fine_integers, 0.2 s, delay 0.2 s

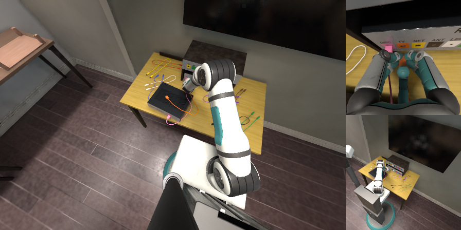R 701 329 816, 73 11 -68, -55 -51 -67, 18, tips 0 -17 147, 16 -5 147, 10 9 143, 12 -17 93, -16 -8 146. Base. Camera -1 212 1637, 39 16 -91, 37 -93 0
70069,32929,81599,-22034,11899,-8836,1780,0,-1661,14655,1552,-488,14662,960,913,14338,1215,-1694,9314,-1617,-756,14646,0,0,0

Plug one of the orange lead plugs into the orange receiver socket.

70076,32927,81598,-22034,11901,-8833,293,0,-1656,14654,1552,-483,14665,-105,54,13585,1204,-1667,9361,-53,40,13700,-4,-3,0
